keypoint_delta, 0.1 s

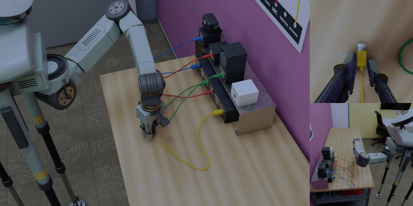R -82 1061 907, -7 99 7, 77 1 64, 21. Base. Camera 1081, -4 71 70, 100 6 0

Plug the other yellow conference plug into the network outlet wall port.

R500501500516500513485499487 B500500500
